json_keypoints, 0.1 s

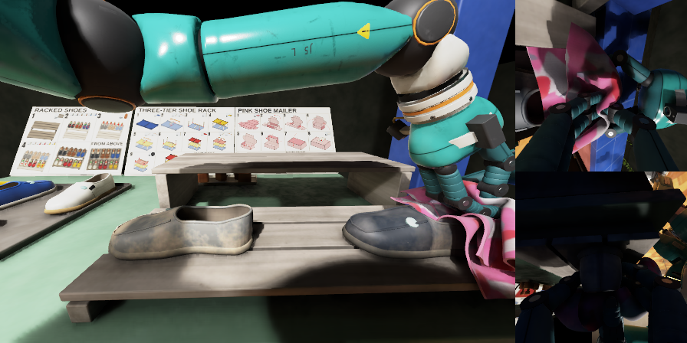R 422 -289 69, -2 75 -67, -100 -2 0, 47, tips 0 -32 145, 12 33 146, -12 32 146. L 412 -294 102, 3 -62 -79, 3 -79 62, 0, tips 0 7 146, 12 -5 147, -12 -3 147. Base. Head 0 15. Camera 190 0 203, 97 0 -26, 0 -100 0
{"right": {"points": [423.5, -378.5, 149.1, 455.2, -288.4, 69.0, 388.1, -289.7, 69.1], "thumb": [0.0, -31.9, 144.9], "index": [11.5, 33.0, 146.4], "middle": [-11.5, 31.7, 146.1]}, "left": {"points": [408.4, -220.1, 196.2, 412.2, -301.8, 107.9, 411.5, -286.1, 95.6], "thumb": [0.0, 7.2, 146.3], "index": [11.5, -4.6, 146.7], "middle": [-11.5, -3.1, 147.5]}, "base": [0.0, 0.0, 0.000], "head": [0.000, 0.263]}

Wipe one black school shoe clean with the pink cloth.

{"right": {"points": [423.5, -378.3, 148.9, 448.2, -288.4, 68.9, 395.5, -289.4, 68.9], "thumb": [0.0, -7.6, 137.3], "index": [11.5, 12.0, 141.3], "middle": [-11.5, 11.9, 141.1]}, "left": {"points": [407.3, -200.1, 197.2, 411.2, -276.4, 104.2, 410.5, -259.9, 92.8], "thumb": [0.0, -19.5, 130.6], "index": [11.5, 14.7, 136.3], "middle": [-11.5, 18.5, 135.7]}, "base": [0.0, 0.1, 0.000]}
